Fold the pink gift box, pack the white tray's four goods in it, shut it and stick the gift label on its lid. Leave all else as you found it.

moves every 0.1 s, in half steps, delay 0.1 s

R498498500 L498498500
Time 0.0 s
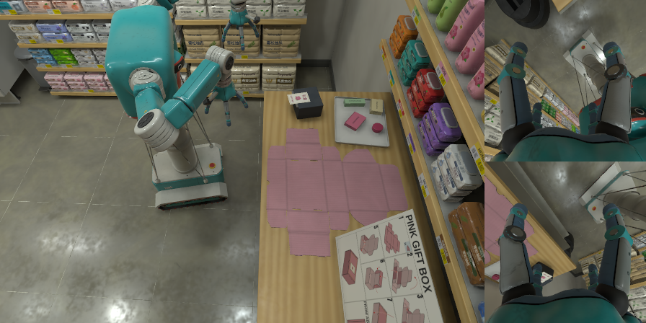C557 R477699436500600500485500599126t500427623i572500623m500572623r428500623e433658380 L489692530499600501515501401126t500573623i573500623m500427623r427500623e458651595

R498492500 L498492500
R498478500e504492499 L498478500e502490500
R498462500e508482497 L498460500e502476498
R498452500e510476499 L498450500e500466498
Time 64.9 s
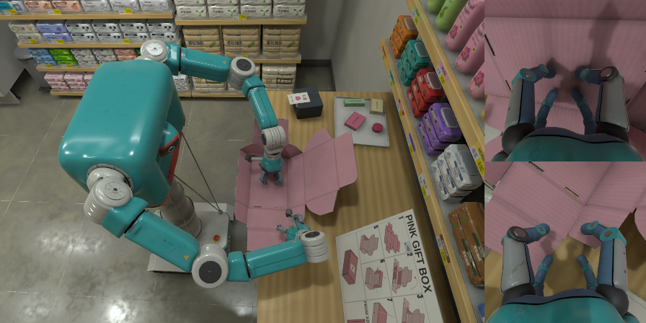C557 R530750338478583552594532489064t500461623i539500623m500539623r461500623e472699301 L516754393498598481433512573041t500527620i527500622m500473622r477500620e490688469

R496502560 Lt500503503i502500500r494500502
R475500551 Lm500498501
R456500529
R447500520500500498500 Li501500500m500498500r493500502
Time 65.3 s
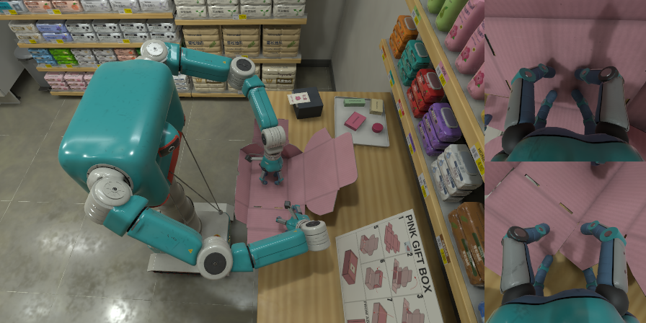C557 R527750348477582552595531493064t500461623i539500623m500539623r461500623e469704300 L516754393498598481433512573042t500527620i529500622m500471623r477500620e490688469

R450500526499500496500
R467500538499500492500 Lt500503503
R486498549500500488500m500497500e485522504 Lr494500502
R499498556500500486500 Lt500502503i498500500m500502500r496500502
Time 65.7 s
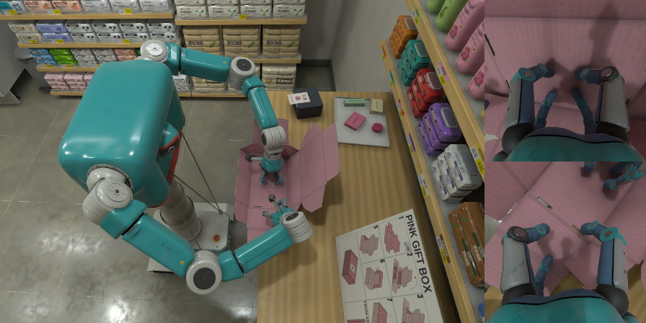C557 R518750354482584551596526492067t500461623i539500623m500542623r461500623e463709296 L516754393498598481433512573044t500527620i530500622m500470623r476500620e490688469

R509498560502498486500m500496499 Lt500501503i497500500m500503500r497500502
R523500561501498490500m500498500 Lm500504499
R528498562501498492500 Li499500500m500502500
R523500541 Li501500500m500499500r496500502
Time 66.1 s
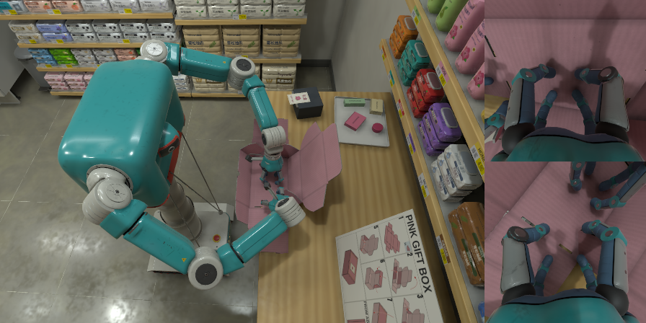C557 R521750367489586551598517492061t500461623i540500623m500536622r461500623e467710303 L516754393498598481433513573041t500527620i527500622m500473622r476500621e490687469

R511500505500500498500m500502501 Lt500503502
R491500442500500498500m500503501 Li502500501r495500502
R471500392500500496500m500504500 Lm500498501
R463500376499500492500e433510409 Lt500503503i502500500r494500502
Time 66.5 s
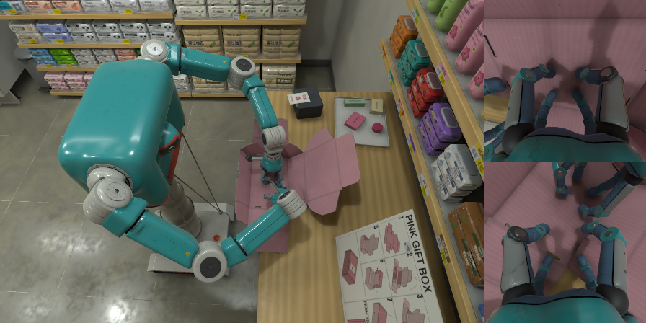C557 R520750362492586550599514492063t500461623i539500623m500538623r461500623e462710295 L516754393498598481433513573042t500527620i529500623m500472622r476500621e490688469

R457500390500500486500m500501500
R429502423499500478500 Lm500499500
R399502453496500469500 Lt500504503
R394504479496500455500e364516428
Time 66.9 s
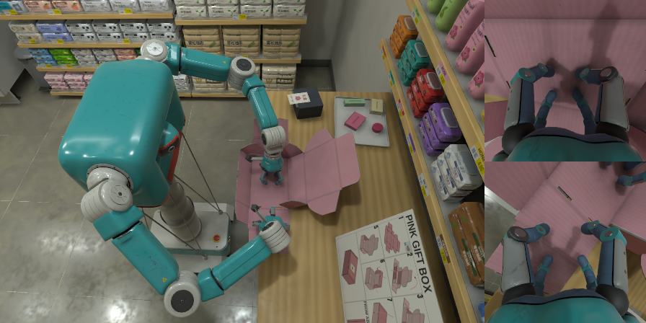C557 R507750342504587550600500492065t500461623i539500623m500539623r461500623e440712275 L516754393498598481433513573044t500527620i530500623m500470623r476500621e490687469

R405502498497498447500e365518451
R447498534499498464500
R496498564
R533500555
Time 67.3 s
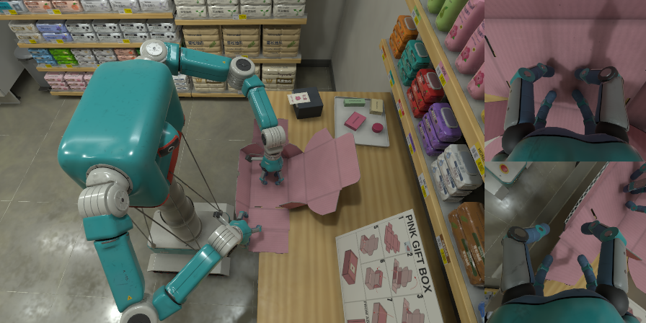C557 R492750345530583548595470492065t500461623i539500623m500539623r461500623e426717272 L516754393498598481433513573044t500527620i530500623m500470623r476500621e490688469

R549500526
R552500517501500504500
R553498527501500508500
R539498539500500512500
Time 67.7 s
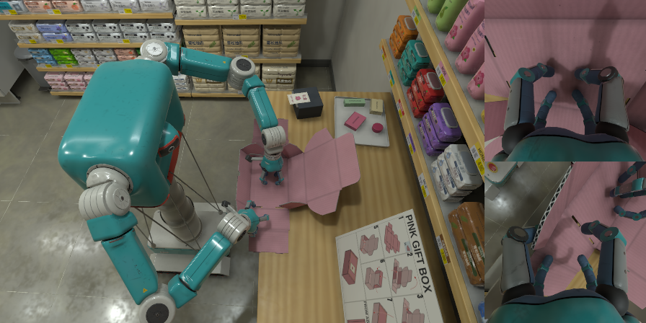C557 R501750352528583548596472492066t500460623i539500623m500539623r461500623e437718278 L516754393498598481433513573044t500527620i530500623m500470623r476500621e490687469

R522498549502500514500
R509498556502500514500e541512545
R502498563500500514500e536514549
R494500564501500510500
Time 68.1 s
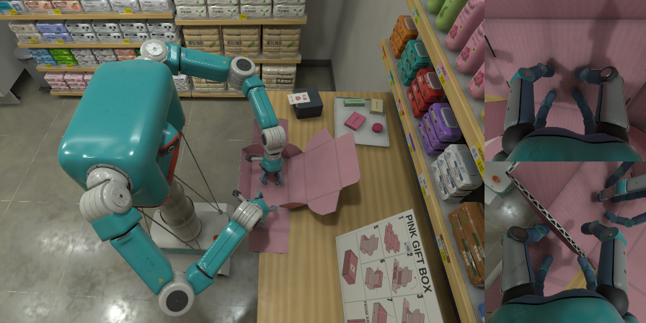C557 R505750362519586548598482493064t500462623i541500623m500539623r461500623e447720288 L516754393498598481433513573044t500527620i530500623m500470623r476500621e490687469

R488498563503500508500t500498501
R491500523 Lt500503503r495500502
R501500478502502502500t500497501
R508500422502502502500
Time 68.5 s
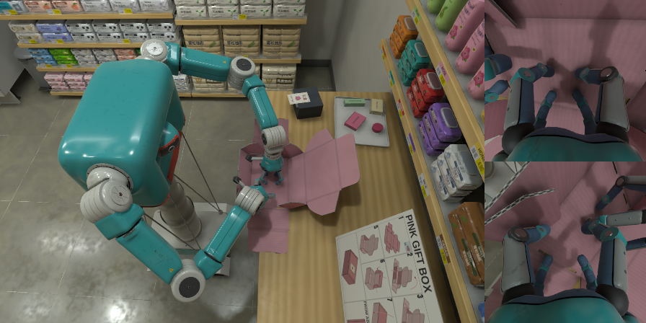C557 R504750371515586549599487493064t500462623i539500623m500539623r461500623e449720291 L516754393498598481433513573044t500527620i530500623m500470623r475500621e490687469

R513498379501500504500e460476432
R530486377511500511500e471472444
R547470401522498517500t500501500e496472469
R548464440525498513500 Lr494500502
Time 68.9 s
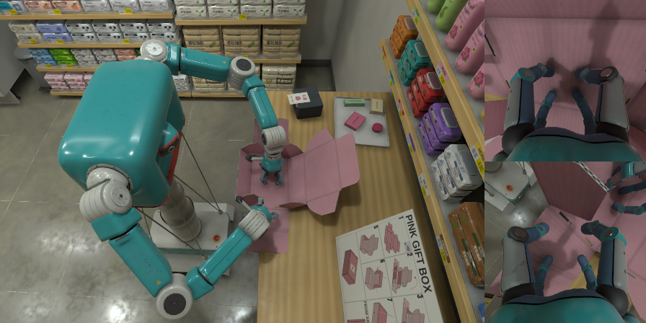C557 R508748348510584554599494492066t500460624i539500623m500539623r461500623e444715279 L516754393498598481433513573044t500527620i530500623m500470623r475500621e490687469

R538470471521500509500
R522482489511500505500
R508494497504500502500
hold
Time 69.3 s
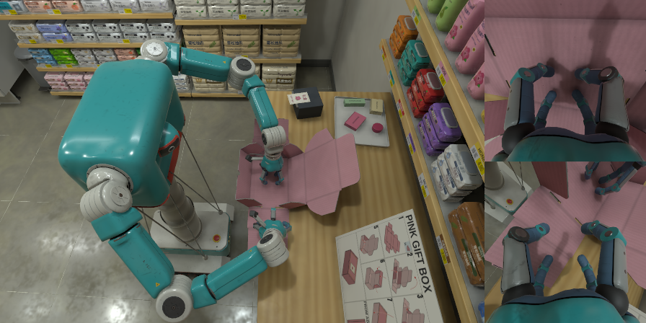C557 R514742342504577564600501492065t500461624i539500623m500539623r461500623e446713280 L516754393498598481433513573044t500527620i530500623m500470623r475500621e490687469

hold
hold
hold
R500502498
hold
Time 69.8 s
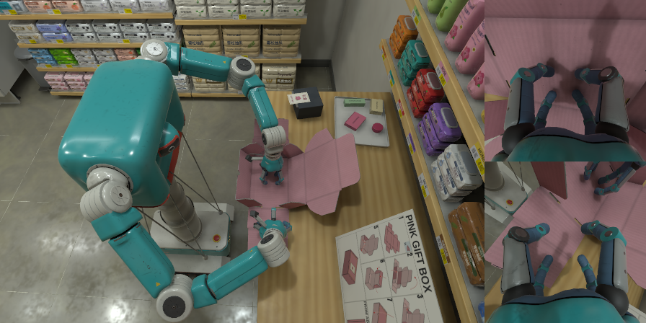C557 R514742342504577564600501492065t500461624i539500623m500539623r461500623e446713280 L516754393498598481433513573044t500527620i530500623m500470623r475500621e490687469

R502502498
hold
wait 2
Rt500483500i517500500m500518500r510500501
Rt500485501i516500500m500516500
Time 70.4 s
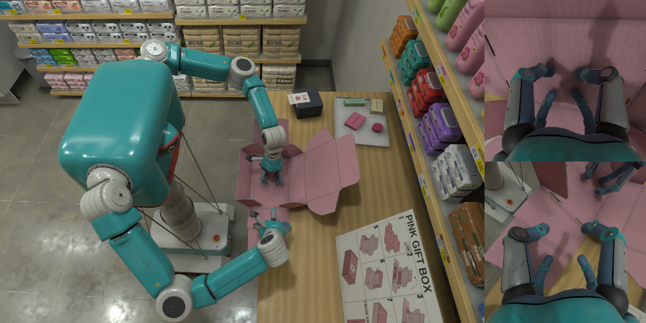C557 R514743342504577564600501492065t500461624i539500623m500540623r461500623e446713280 L516754393498598481433513573044t500527620i530500623m500470623r475500621e490687469

Rt500477498i518500499m500518499r511500501
Rt500473493i518500497m500518497r510500500
Rt500474491i518500496m500518496r508500499
Rt500480492i518500495m500518495r505500499
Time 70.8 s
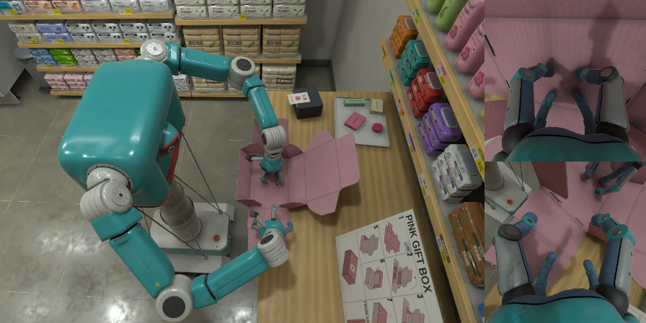C557 R514743342504577564600501492118t500431621i561500622m500562623r473500624e446713280 L516754393498598481433513573044t500527620i530500623m500470623r475500621e490687469

Rt500487494i517500493m500517493
Rt500492497i515500494m500515493
Rt500493497i511500495m500512494
Rt500493496i508500496m500508496
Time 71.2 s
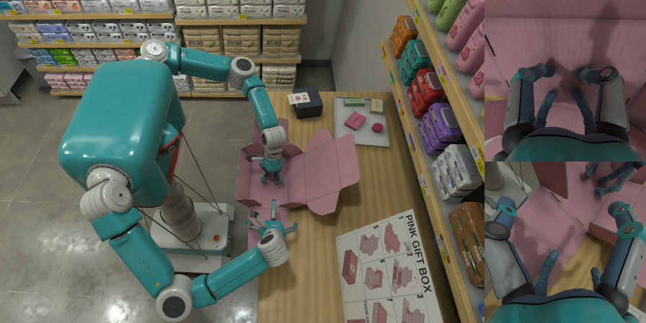C557 R514743342504577564600501492126t500414614i581500616m500581616r476500623e446713280 L516754393498598481433513573044t500527620i530500623m500470623r475500621e490687469

Rt500493496i507500497m500506497
Rt500494495i506500497m500505497
R506502503502498502500t500493494i505500497m500505497
R522518519505484507500i505500497m500505497
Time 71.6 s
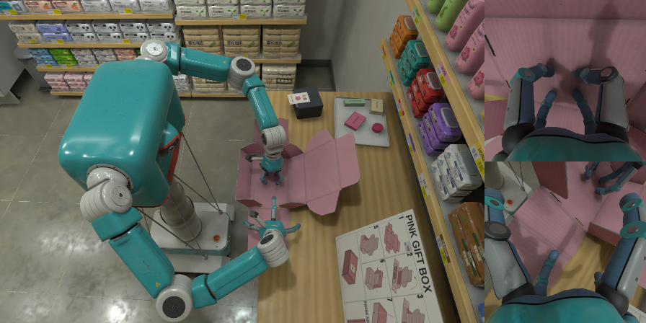C557 R514743342504577564600501492126t500406609i589500612m500587613r476500623e447713280 L516754393498598481433513573044t500527620i530500623m500470623r475500621e490687469

R542534536510472513500i505500497m500505497
R551540545512466518500t500499499i505500497m500505497
R535528557508476513500i505500497m500505497
R518512569503490504500i505500497m500505497
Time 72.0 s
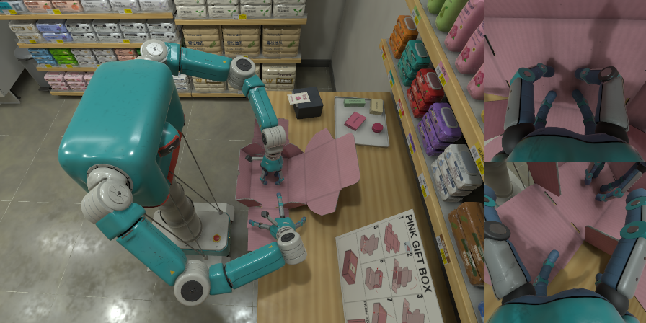C557 R521749350483571568598511513126t500402606i594500609m500592611r476500623e462711296 L516754393498598481433513573044t500527620i530500623m500470623r475500621e490687469

R499504556m500505496
R486500531500502498500i501500499m500504497
R472500511501502492500
R461498503502500486500i501500498m500504497
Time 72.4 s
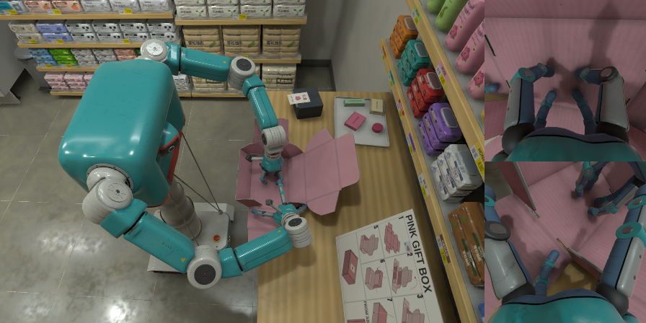C557 R520750361482570569598510515126t500402606i598500607m500597607r476500623e461714297 L516754393498598481433513573044t500527620i530500623m500470623r475500621e490687469

R460500501505498472500i504500496
R466502500509498457500
R476502501508504453500m500497503e427540469
R485500504503510460500i502500498m500498502e436534480
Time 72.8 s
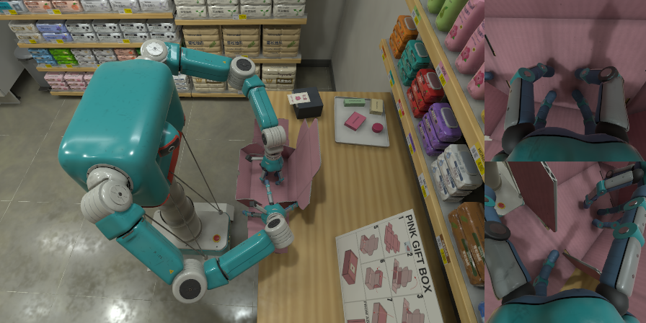C557 R512751361500570572598485515126t500402606i598500606m500601604r476500623e447721289 L516754393498598481433513573044t500527620i530500623m500470623r475500621e490687469

R494500515501524478500m500498502e453528492
R499500526500538496500m500497502e467526504
R501496522501534510500
R507494509501520520500m500496503
